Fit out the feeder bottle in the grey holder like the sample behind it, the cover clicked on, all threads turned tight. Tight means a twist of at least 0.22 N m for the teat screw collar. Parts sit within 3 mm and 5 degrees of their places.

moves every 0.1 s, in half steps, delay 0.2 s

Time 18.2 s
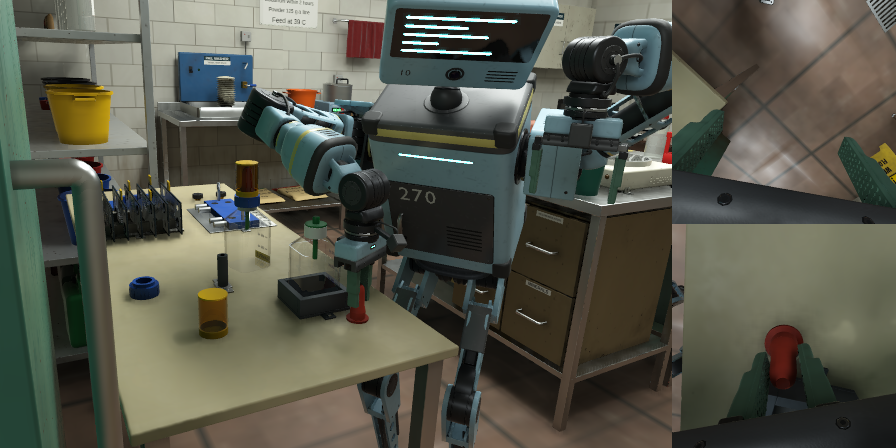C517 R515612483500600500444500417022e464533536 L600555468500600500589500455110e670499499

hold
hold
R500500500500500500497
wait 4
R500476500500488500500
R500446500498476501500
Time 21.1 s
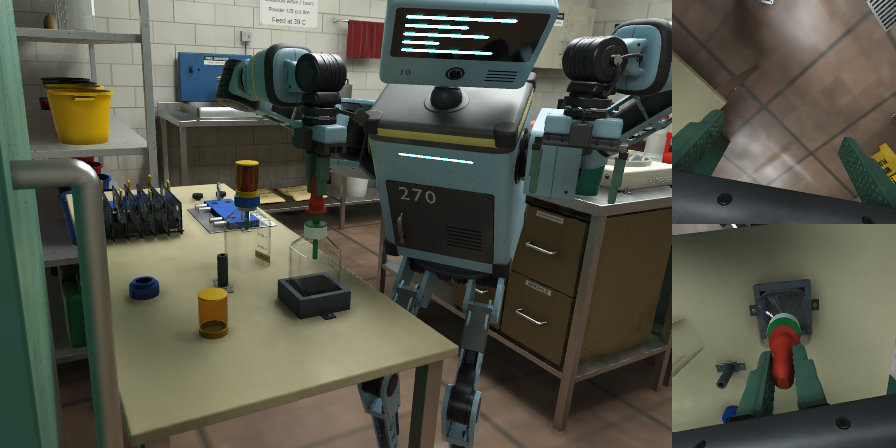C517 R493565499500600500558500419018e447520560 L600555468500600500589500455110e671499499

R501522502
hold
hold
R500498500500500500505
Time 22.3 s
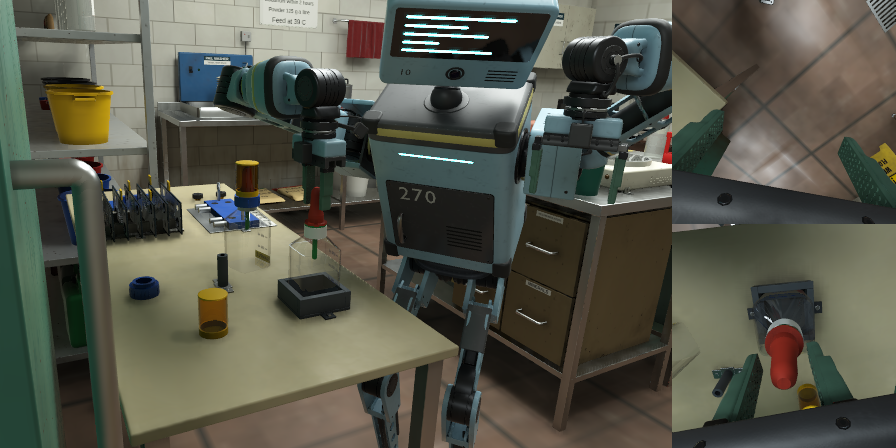C517 R493570499500600500558500419043e446523560 L600555468500600500589500455110e670499499

R490444500e505474511
R476438500
R457450502
R437472501
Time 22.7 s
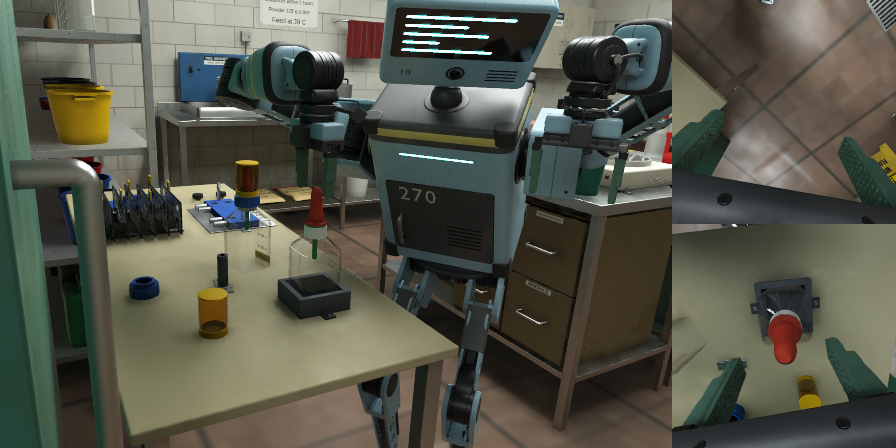C517 R491561499500600500558500419077e447519561 L600555468500600500589500455110e670499499

R418502502
R406526503
R402544504e470530537
R404554503e473532534
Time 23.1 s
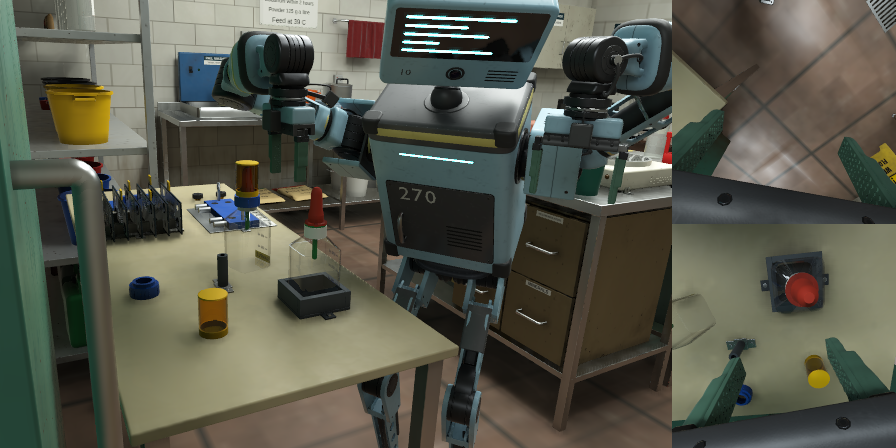C517 R476557499500600500558500419077e444519566 L600555468500600500589500455110e671499499

R408560502e475538530
R411564503e478536528
R414566503
R415568502
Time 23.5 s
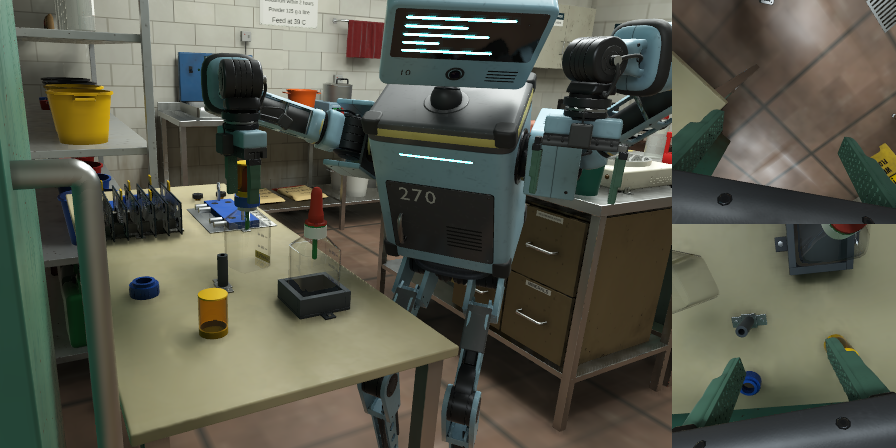C517 R455570500500600500558500419077e438527573 L600555468500600501589500455110e671499499

R415570502
R416570504497500500500
R416570504
R418570502
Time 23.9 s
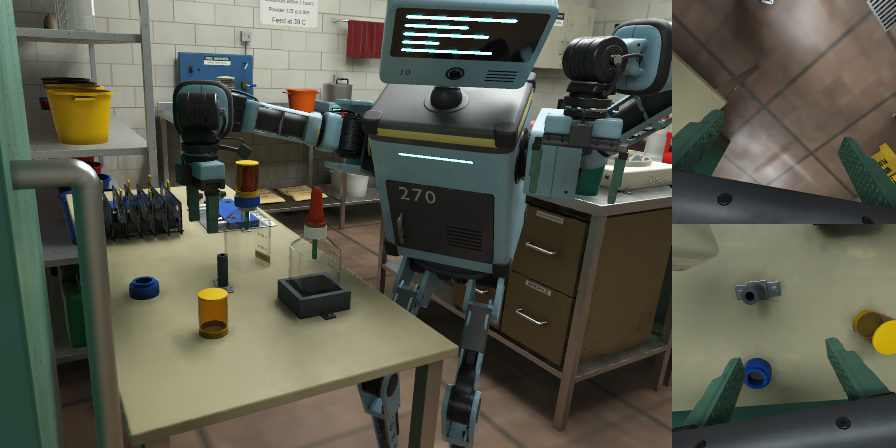C517 R435585501500600500558500419077e434535577 L600555467500600500589500455110e671499499

R418572502
R418572502e501524484
R430560501e503522480
R447542501e503518480
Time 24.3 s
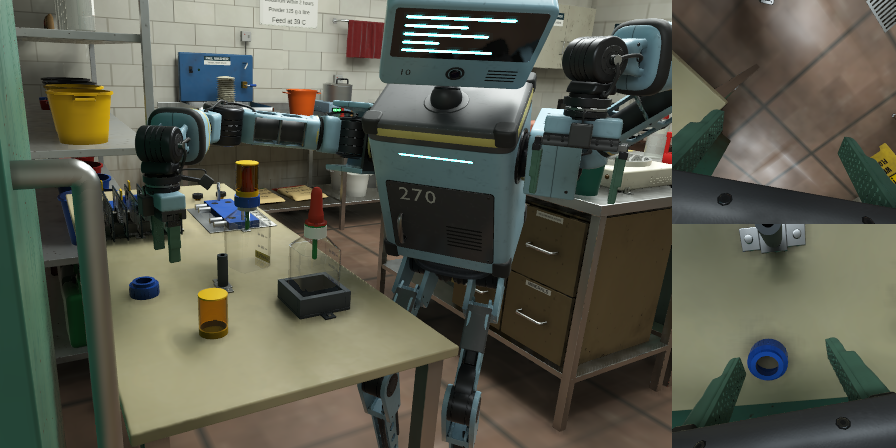C517 R417601502501600500558499419077e433543577 L600555468500600500589500455110e671499499

R468524501e502510486
R487510499e501506494
hold
hold
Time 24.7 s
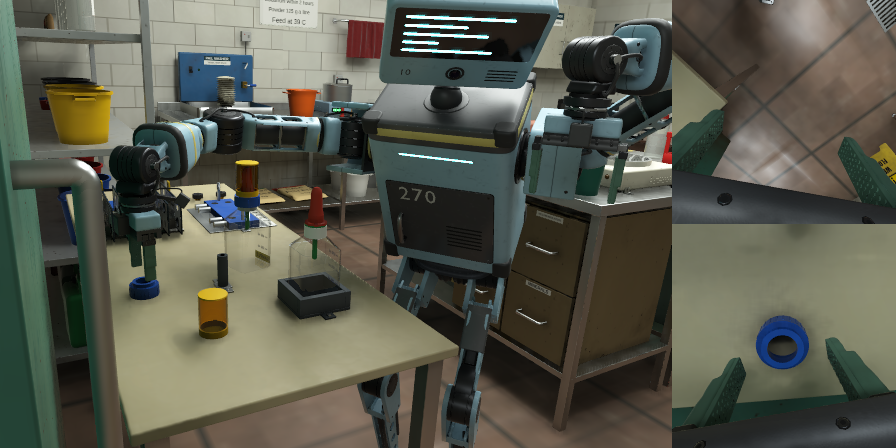C517 R407609502501600500558499419077e434547574 L600555467500600500589500455110e670499499

hold
R500518500
R500538503
R500544503
R501538502
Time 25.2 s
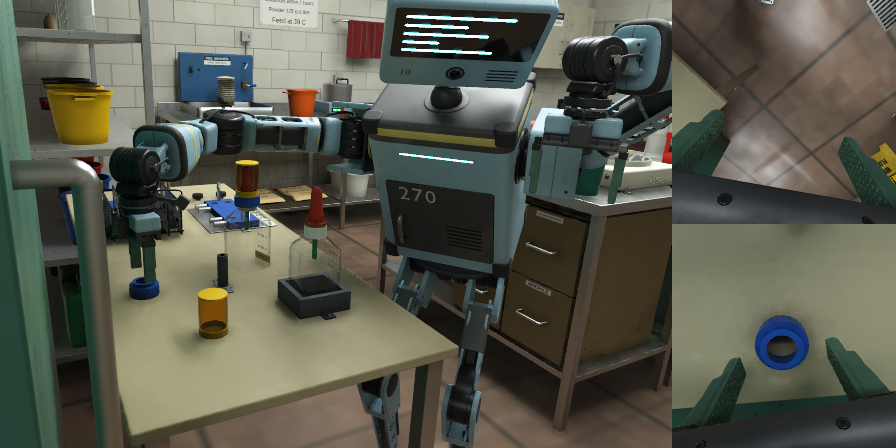C517 R407611502500600499558499419077e434548574 L600555468500600500589500455110e670499499

R503522500
R500506500
hold
R500500500500500500474
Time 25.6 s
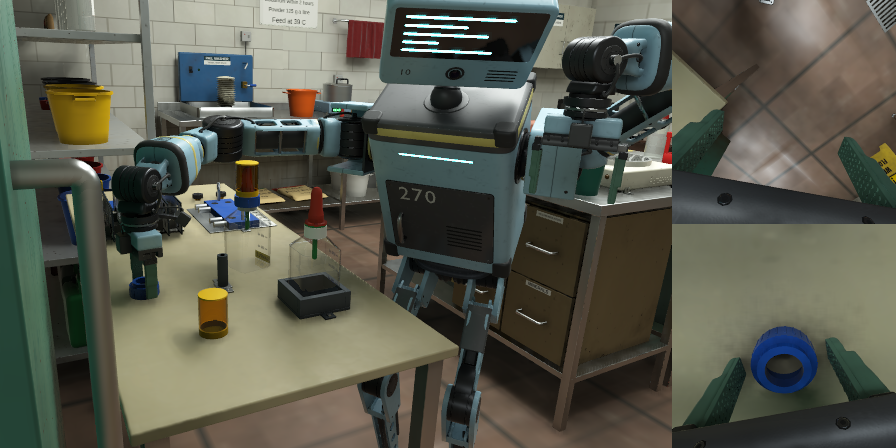C517 R407619502500600500558500419077e434551574 L600555467500600501589500455110e670499499

hold
hold
hold
R500496500
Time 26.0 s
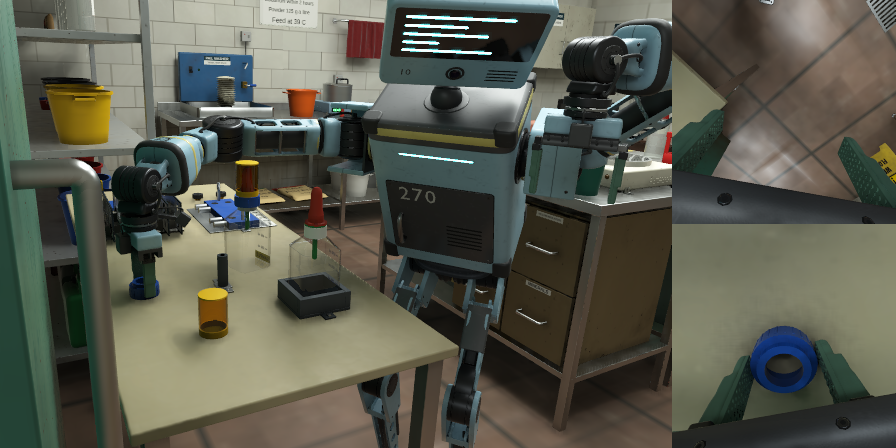C517 R407619502500600500558500419056e434551574 L600555468500600500589500455110e670499499

R504482499500494500500
R509462499500486500495
R524438500500476500500
R542420500500470500500
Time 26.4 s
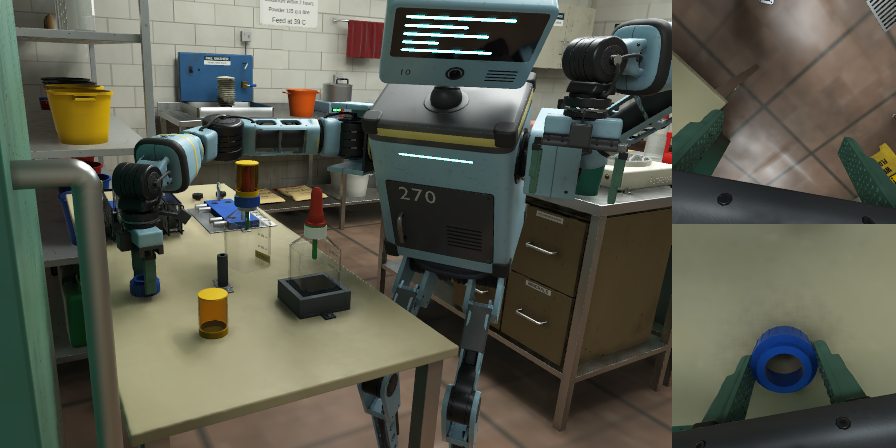C517 R407616502500600500561500421055e434551574 L600555467500600501589500455110e670499499

R553410499500466500500
R559410497502466499500
R562412497502468499500e505456504
R566414497502468499500
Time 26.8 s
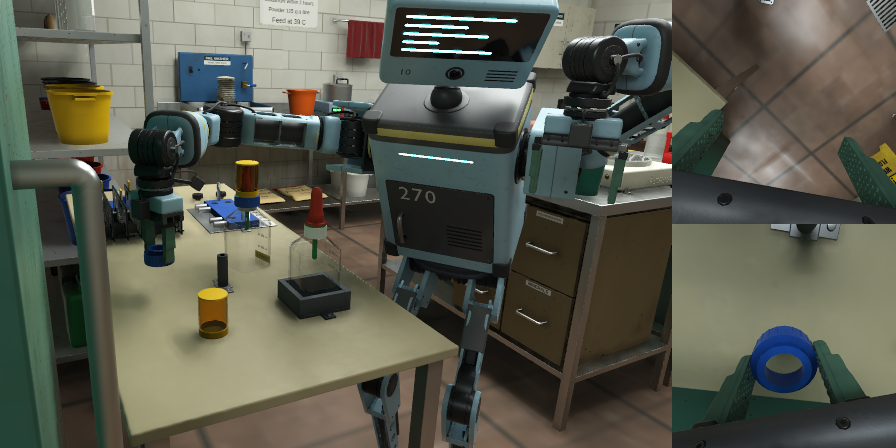C517 R417598502500600499578500437055e433544577 L600555468500600500589500455110e670499499

R570416499500466500500
R572420497500466500500
R574422496500466500500
R578424496502466499500
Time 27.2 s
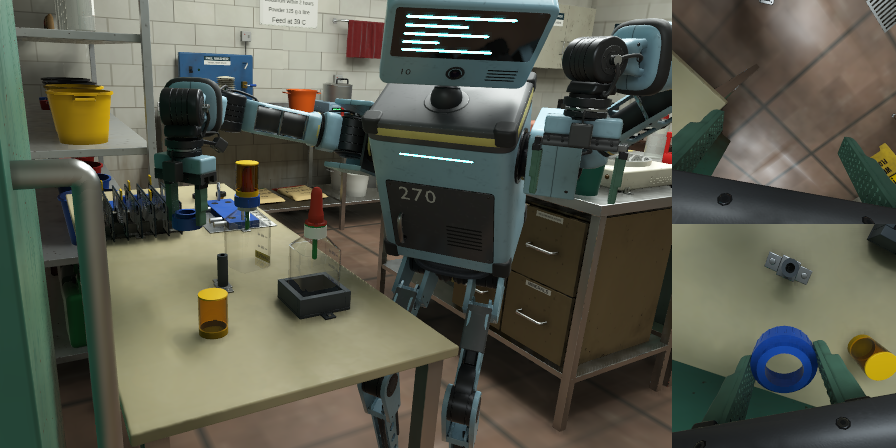C517 R432579501500600499591500459055e434535578 L600555467500600501589500455110e670499499

R584430496502468499500
R588434496500468500500e519464479
R591442496500466500500e522462476
R595450495502466499500
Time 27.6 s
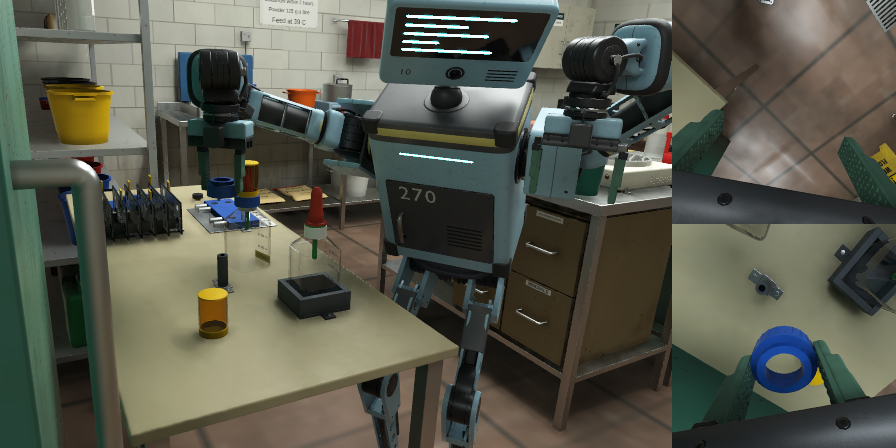C517 R450563500500600500599500484055e437528575 L600555467500600501589500455110e670499499

R601462496502468499500
R604476497499468498500
R603494495499466498500e526484464
R598510496502468499500e526490461
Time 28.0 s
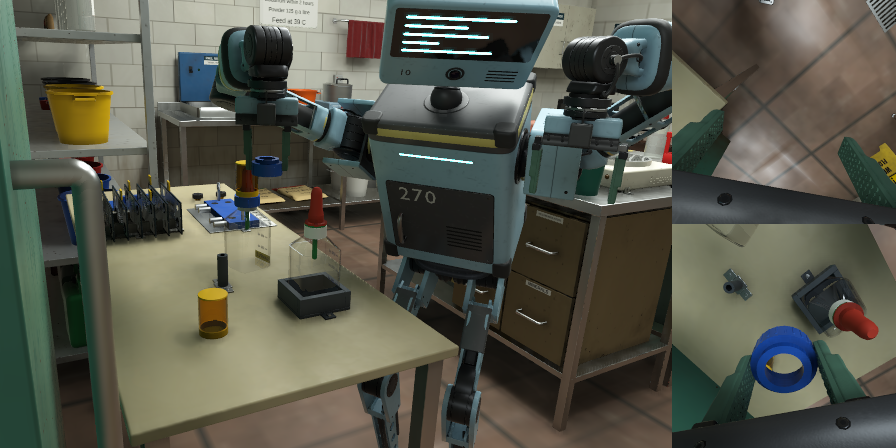C517 R472553499500600500600500509055e442521568 L600555467500600500589500455110e670499499

R578518498502474499500e521496468
R552518497499482498500
R523512498499490498500
hold
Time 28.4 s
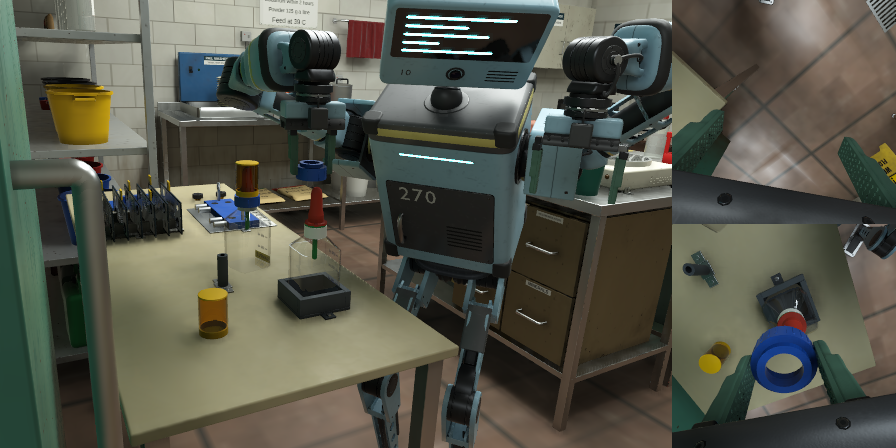C517 R491555499500600500595500531055e448519560 L600555467500600500589500455110e670499499

R500500500
hold
R500502500
R500516500
R498536501
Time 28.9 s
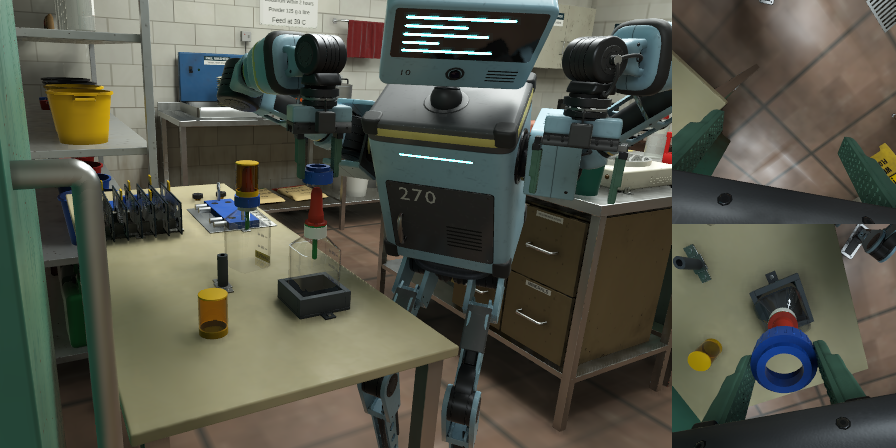C517 R493556499501600500594500534055e448519559 L600555468500600500589500455110e670499499

R498554501
R498564501
R498562501
R500554500e493518500
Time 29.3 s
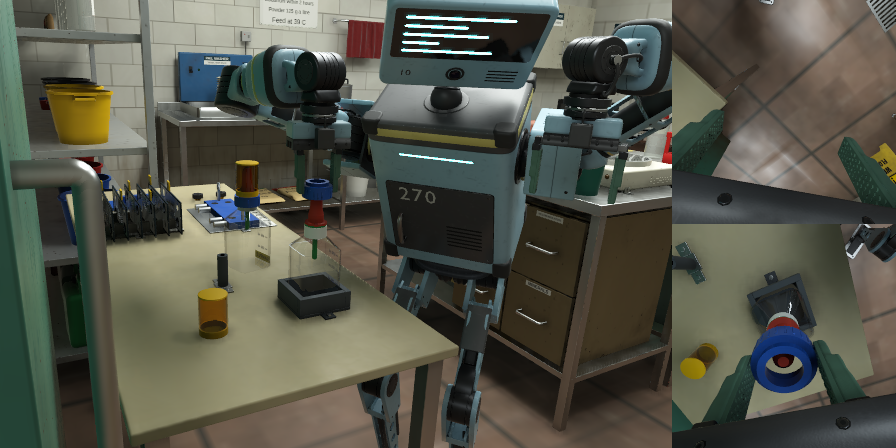C517 R493565499500600500594500534055e447523559 L600555468500600500589500455110e670499499

R500540500
R500526500
R500518500
R500514500
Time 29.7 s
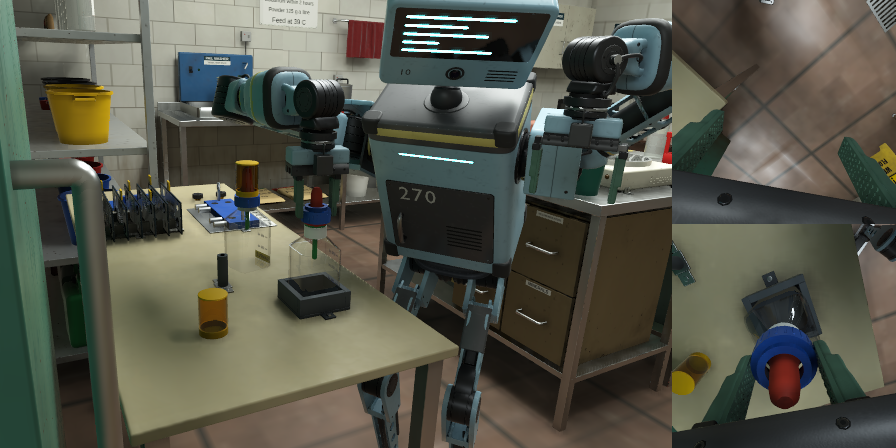C517 R493576499500600500594500534055e445528559 L600555467500600500589500455110e670499499

R500508500
hold
hold
R500504500500522500500
R500504500500548500500
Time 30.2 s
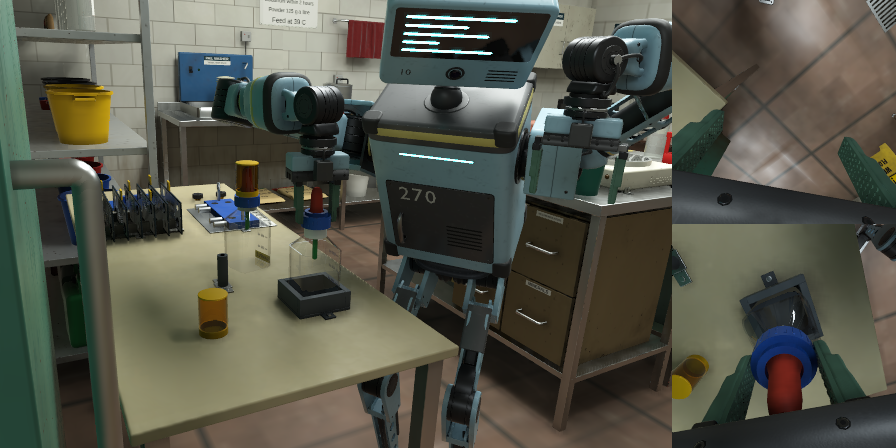C517 R493578499500600500594500534055e444529559 L600555468500600500589500455110e671499499

R500504500501576502500e502486503
R500504500501596502500
R500504500501604502500
R500504500501606502500e504486502
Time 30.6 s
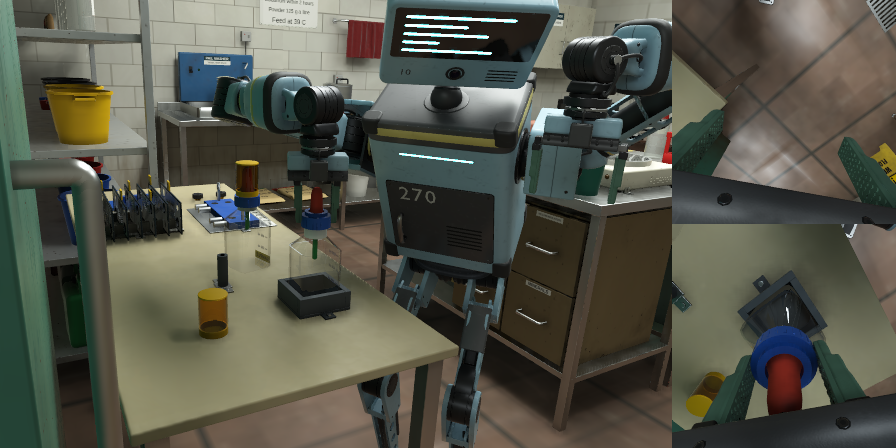C517 R493578499500600500600500501055e445528559 L600555468500600500589500455110e670499499

R500504500501606502500
R498504501501606502500e505482504
R498504501501608502500
R498504501503608500500e508476504
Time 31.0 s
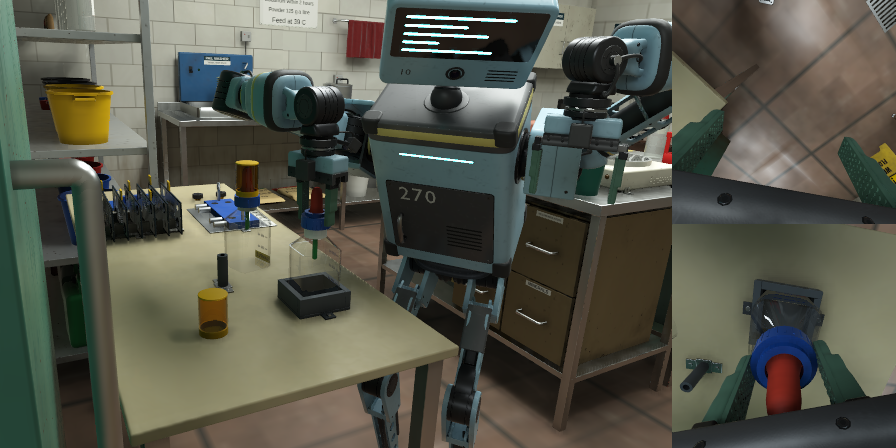C517 R493578498500600499571500429055e445525560 L600555468500600501589500455110e670499499

R498504501503606500500
R498504501501606502500
R501504502503606500500
R501504502503606500500e511476502
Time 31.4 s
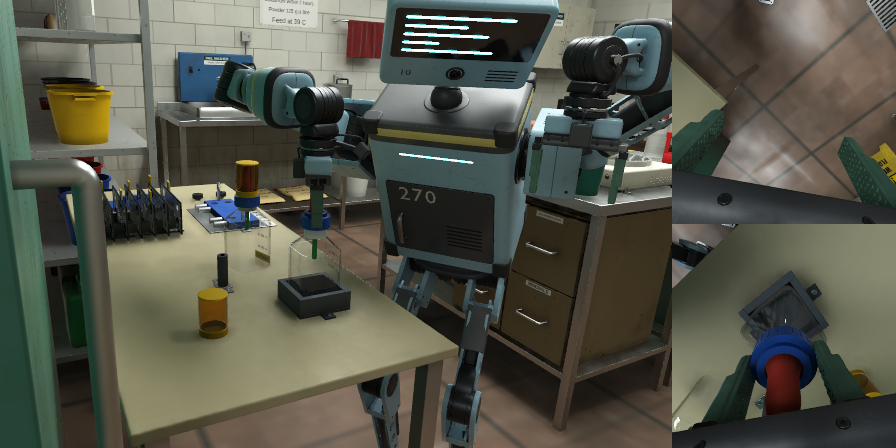C517 R493578498500600499497499400055e447520561 L600555468500600500589500455110e670499499

R501504502503606500500
R501504502503606500500
R498504501503606500500e511478502
R498504501503606500500
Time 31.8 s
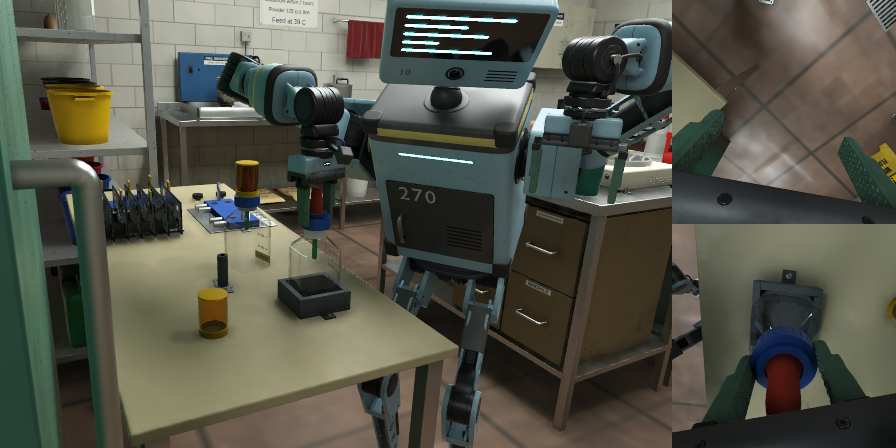C517 R493578498500600499426499432055e448516562 L600555468500600500589500455110e670499499

R500504500503606500500
R500504500501604502500e515474504
R500504500500604500500
R500504500500602500500e503496500
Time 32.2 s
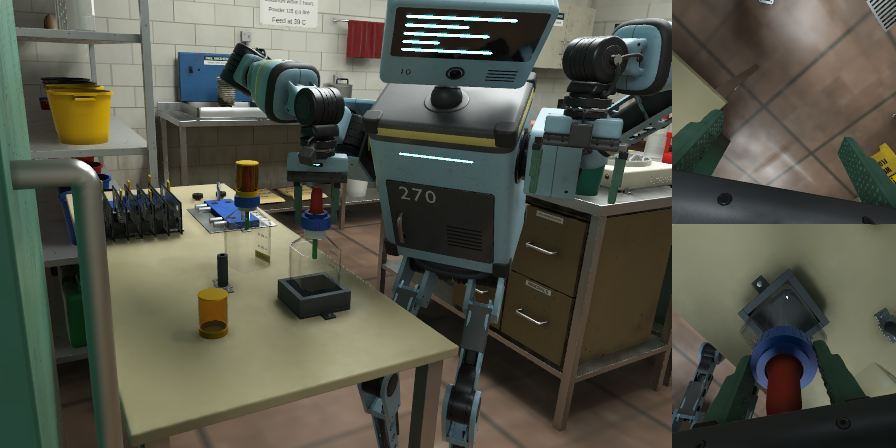C517 R493578499500600500400500507055e451511562 L600555468500600500589500455110e670499499

R500502500501600502500
R498502501501600502500e499504498
R500502500501600502500
R500502500503600500500e502498499
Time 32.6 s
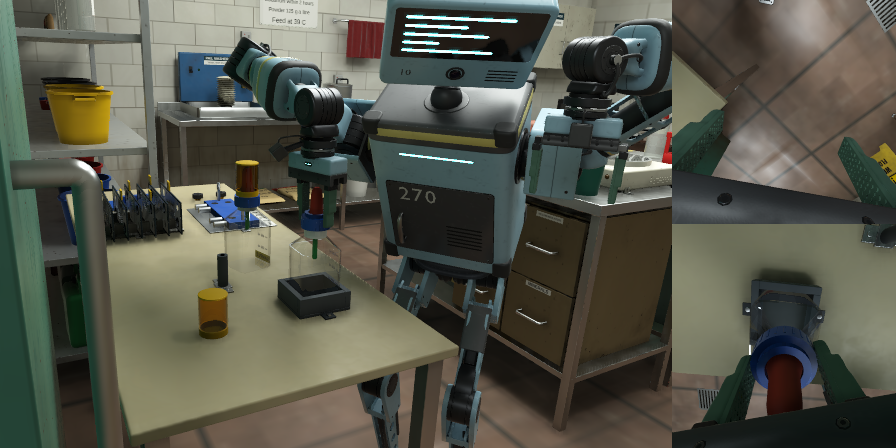C517 R493579498500600500433500575055e453508563 L600555468500600500589500455110e670499499

R500502500503602500500e500500497
R498502501501604502500
R500502503501584502500e504496499
R501502502503556500515e498508497
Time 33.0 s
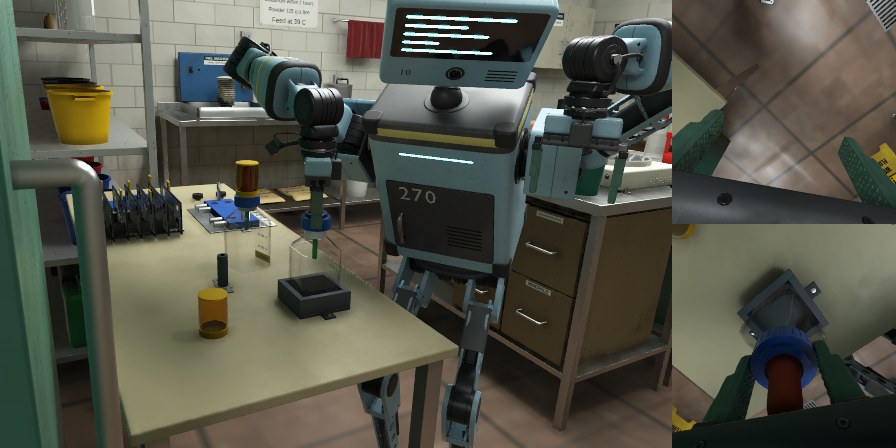C517 R493579498500600500504500600055e453508563 L600555468500600500589500455110e670499499

R500502500502530499500
hold
hold
hold
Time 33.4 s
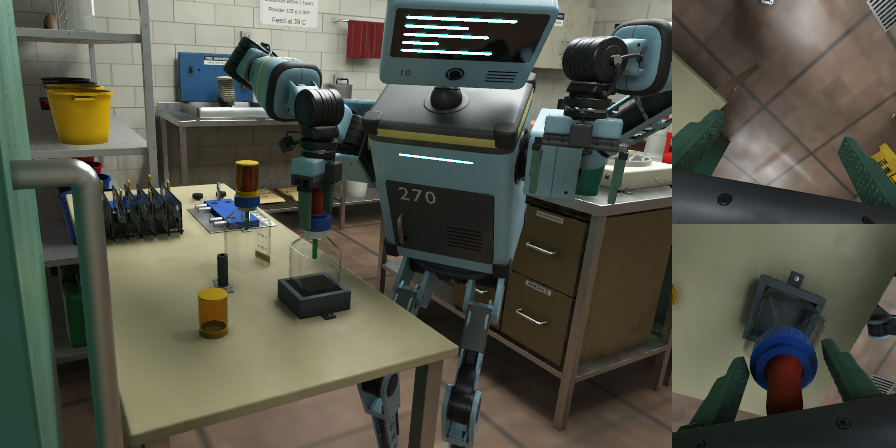C517 R493579499500600500549500587070e453508563 L600555467500600501589500455110e670499499

R500500500500484500500
R500500500500462500500e489518495
R500500500500434500500e480538492
R500502500500410500500
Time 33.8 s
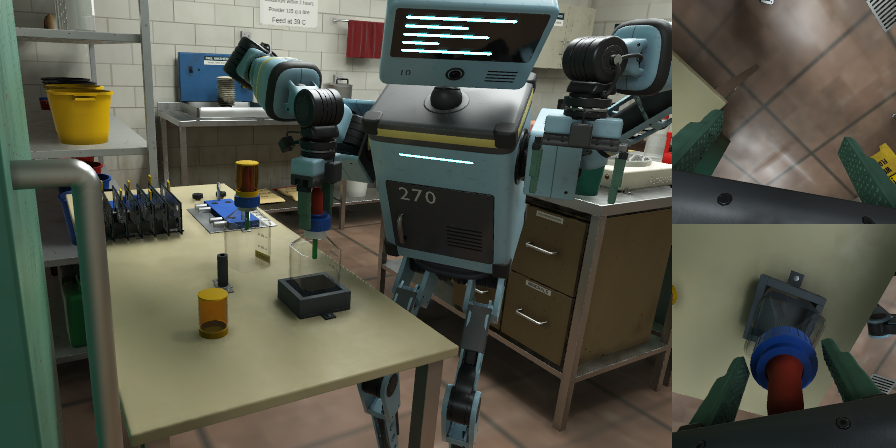C517 R493579499500600500545500589070e452509563 L600555468500600500589500455110e670499499

R500502500500398500500
R502498499499396498500
R500500500499396498500
R498500501500396500500e493516497
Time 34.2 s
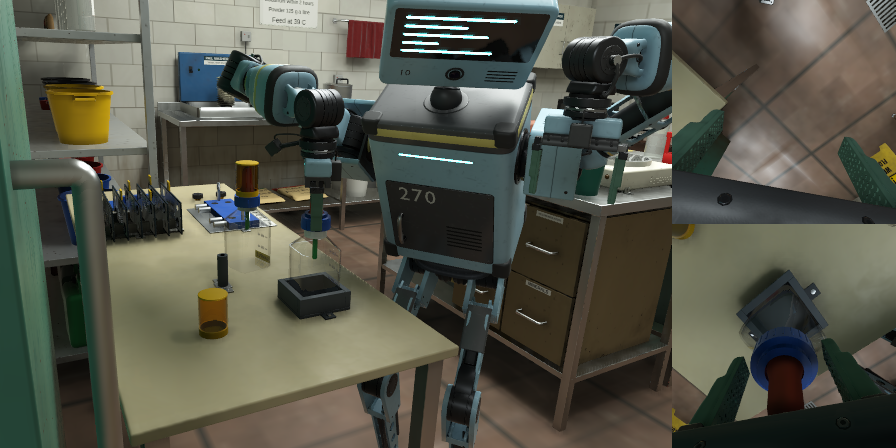C517 R493579499500600500484500599070e449516561 L600555467500600500589500455110e670499499

R500500500500394500500
R502500499500394500500
R500502500499396498500e496516495
R500500500499396498500
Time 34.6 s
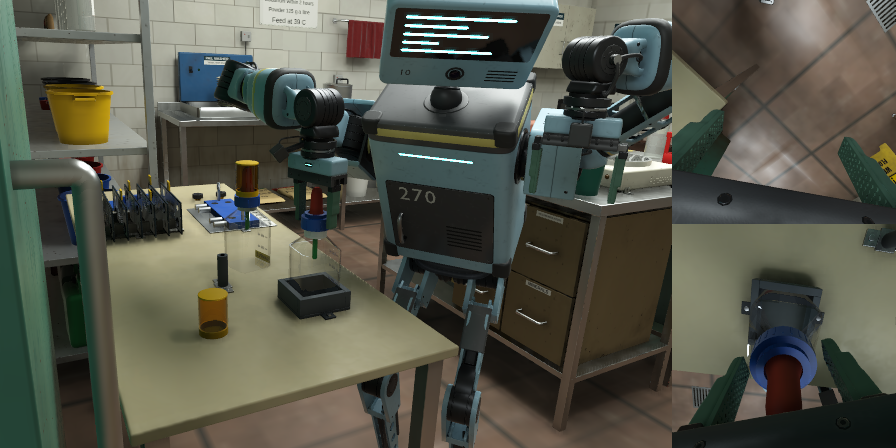C517 R493579499500600500418500557070e447521560 L600555468500600500589500455110e670499499

R500500500500394500500
R500500500500394500500
R500500500499396498500e496514498
R500500500499396498500
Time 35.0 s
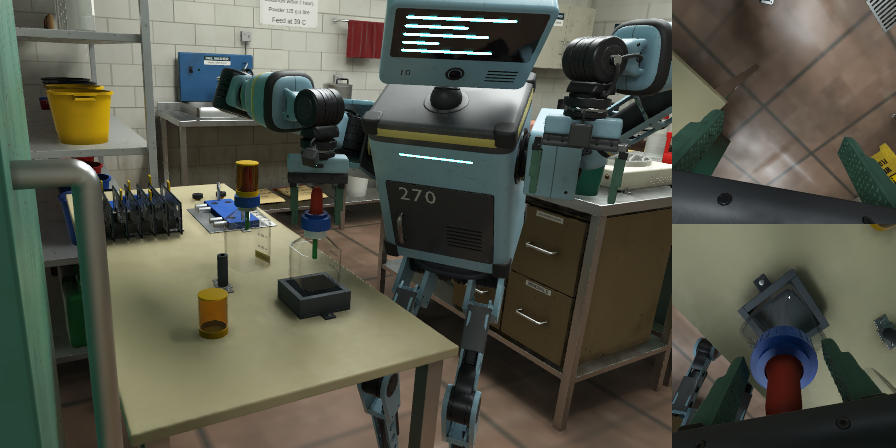C517 R493579499500600500402500480070e446525560 L600555468500600500589500455110e670499499

R500500500500394500500e500504497
R500500500500396500500
R500500500500396500500e499506498
R500500500500394500500
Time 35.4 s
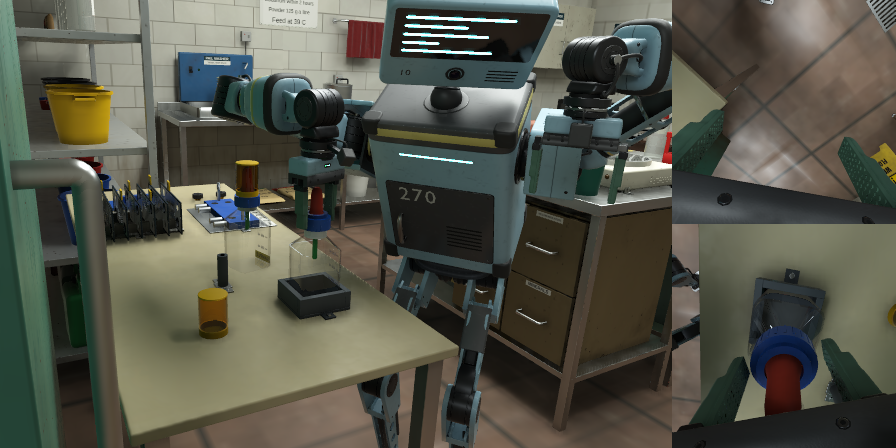C517 R493579499500600500446500416070e445527559 L600555468500600500589500455110e670499499

R500500500499394498500
R500502500500396497500
R500500500500396500500e499512496
R500500500500396500500
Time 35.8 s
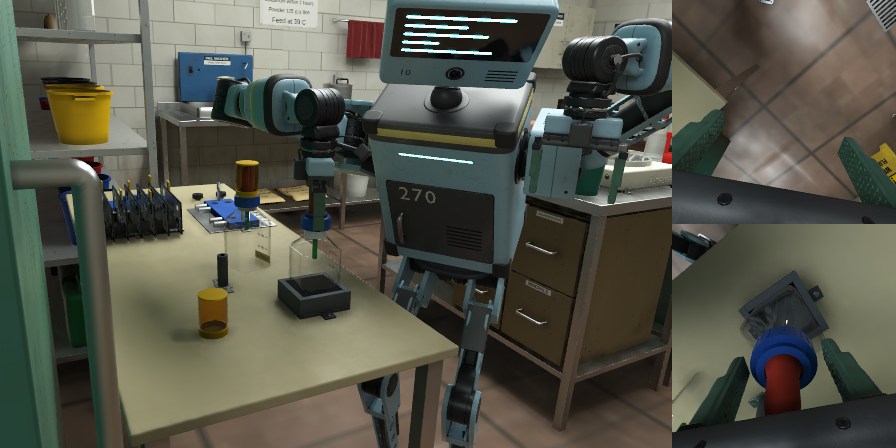C517 R493579499500600500523500403070e444530559 L600555468500600500589500455110e670499499

R500500500500394500500e499508498
R500500500500394500500
R500498500500396500500
R500500500499396498500e497512500
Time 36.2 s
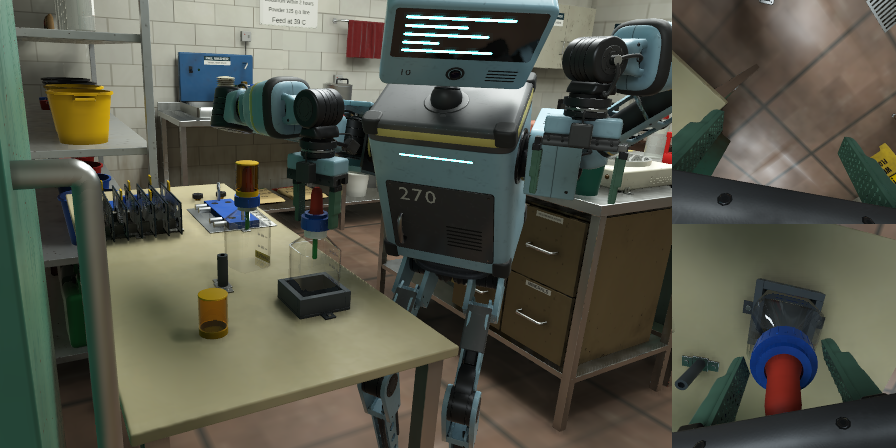C517 R493579499500600500586500449070e444533558 L600555468500600501589500455110e670499499

R500502500499412498500
R500500500500434500500
R500500500500460500500
hold
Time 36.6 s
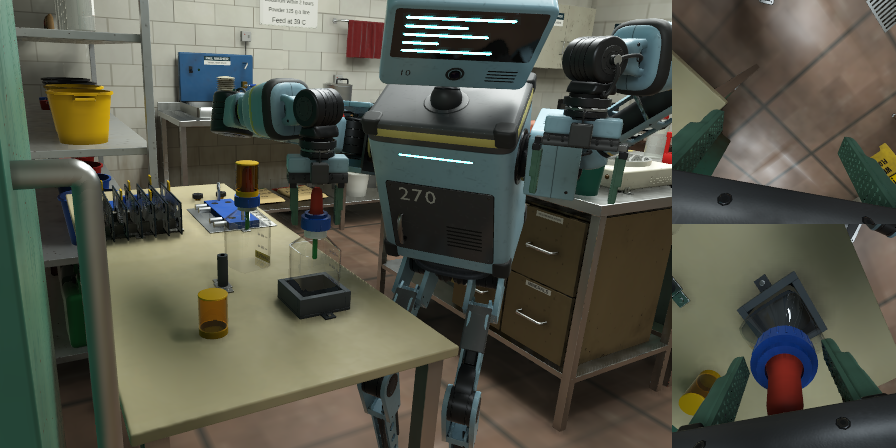C517 R493579499501600500598500522070e444536557 L600555468500600500589500455110e670499499

R500500500500498500500
R500500500500500500482
hold
hold
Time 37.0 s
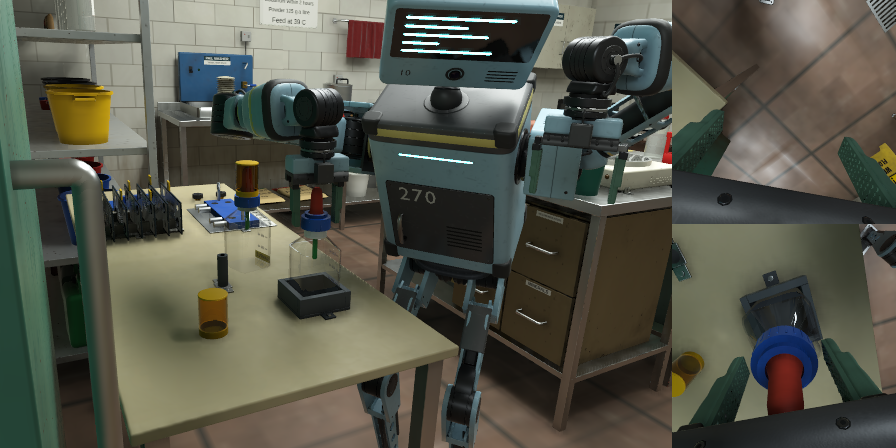C517 R493579499500600500592500539070e444537557 L600555468500600500589500455110e670499499

R500500500500500500493
hold
hold
R500500500500524500500
R500500500501550502500
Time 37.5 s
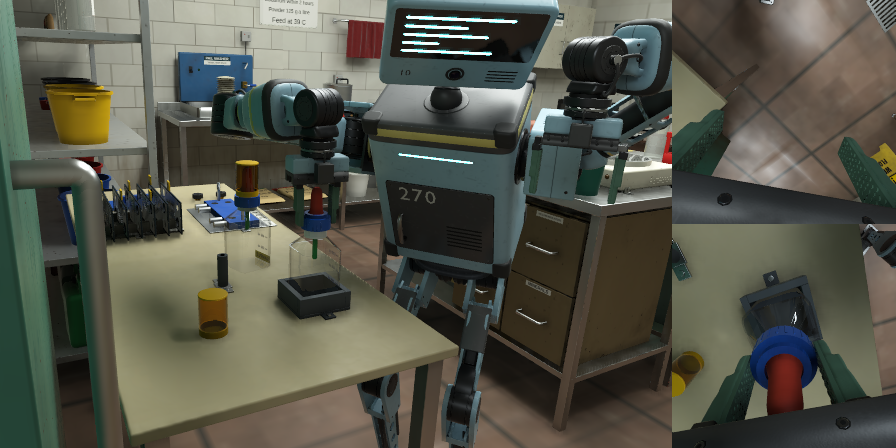C517 R493579499500600500592500539056e444537557 L600555468500600500589500455110e670499499

R500500500501574502500e503486500
R500500500500596500500
R500502500500604500500
R500502500503606500500e501486504
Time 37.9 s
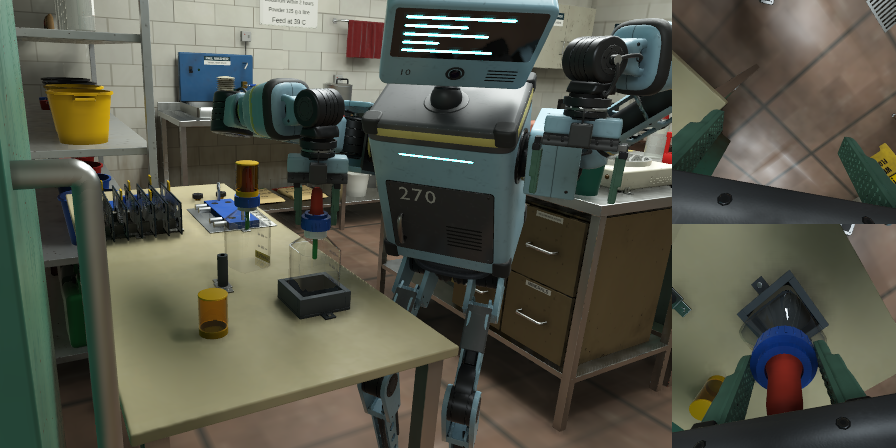C517 R493579498500600500600500496056e444535557 L600555467500600500589500455110e670499499

R500502500503606500500
R501502502501606502500
R500502503501606502500e502484503
R498502501503608500500
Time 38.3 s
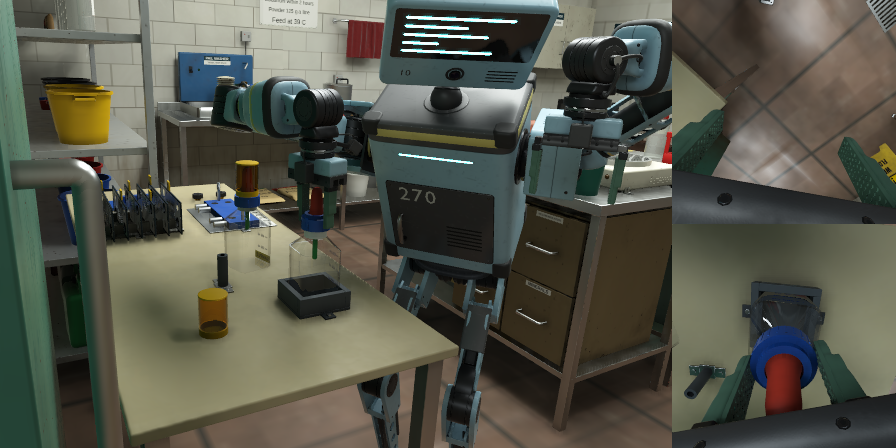C517 R493579498500600500566500425056e444532558 L600555468500600501589500455110e670499499

R500502500503606500500
R500502500501606502500e504484502
R500502503503606500500
R498502501503606500500
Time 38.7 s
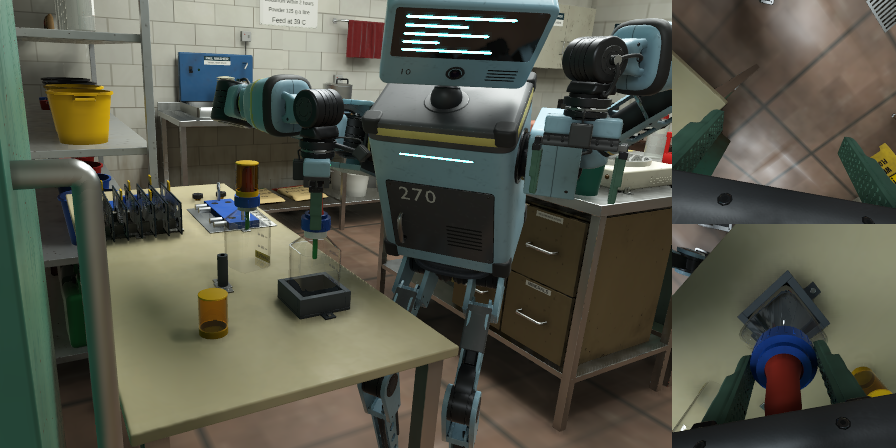C517 R493579498500600499491499400056e444530559 L600555468500600500589500455110e670499499

R501502502503606500500e507482500
R501502502503608500500
R500502500502608499500
R500502500502606499500e505482504
